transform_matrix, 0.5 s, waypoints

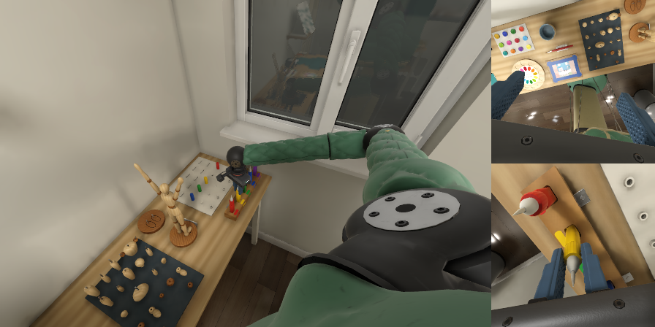R 635 -388 895, 0 0 -100, 99 15 0, 20. L 562 309 1551, 0 0 -100, 0 -100 0, 110. Base. Head -37 43. Camera 127 -50 1652, 58 -43 -69, -60 -80 0
right matrix: -0.149 0.989 -0.002 0.635 0.989 0.149 0.004 -0.388 0.004 -0.002 -1.000 0.895; gripper: 0.020
left matrix: 1.000 0.000 -0.002 0.562 0.000 -1.000 0.000 0.309 -0.002 0.000 -1.000 1.551; gripper: 0.110
base: 0.000 0.000 0.000
head: -0.640 0.759

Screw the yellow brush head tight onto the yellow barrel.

right matrix: 0.854 0.521 0.000 0.635 0.521 -0.854 0.004 -0.388 0.003 -0.004 -1.000 0.894; gripper: 0.017
left matrix: 1.000 0.001 -0.001 0.563 0.001 -1.000 0.000 0.308 -0.001 0.000 -1.000 1.551
